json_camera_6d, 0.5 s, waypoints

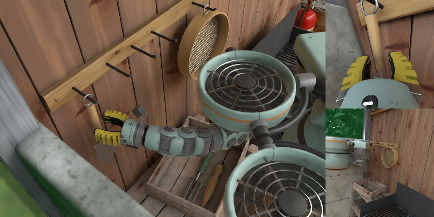R -166 48 857, -97 -22 14, 26 -73 63, 41. Camera 1226, -6 -67 -74
{"arm": {"position": [-0.166, 0.048, 0.857], "rotation": [0.031, -0.650, -0.759, 0.257, -0.729, 0.635], "gripper": 0.041}}

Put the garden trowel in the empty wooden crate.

{"arm": {"position": [-0.183, 0.042, 0.859], "rotation": [0.030, -0.655, -0.755, 0.254, -0.726, 0.639], "gripper": 0.039}}
